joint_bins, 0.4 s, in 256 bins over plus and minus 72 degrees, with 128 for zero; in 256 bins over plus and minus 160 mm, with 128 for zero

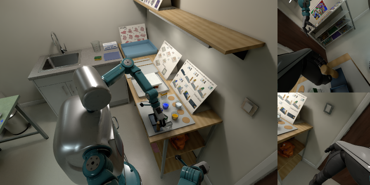R joints 105 73 -110 114 70 -42 55, 495 -292 1027, -1 28 -96, 100 2 0, 71, tips 15 -12 123, 16 105 124, 6 43 74. L joints 109 36 -121 111 95 -28 -4, 432 62 988, 0 1 -100, -28 96 0, 35, tips 15 -21 124, 21 -72 125, 4 -72 125. Torso joints 354. Base. Camera 183 -503 1832, 16 73 -66, 96 -26 -6

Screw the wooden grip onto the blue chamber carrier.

128 128 128 128 128 128 128 188 128 128 128 128 128 128 128 128 128 119 130 141 144 63 97 223 94 128 128 128 128 128 128 128 128 128 127 128 128 128
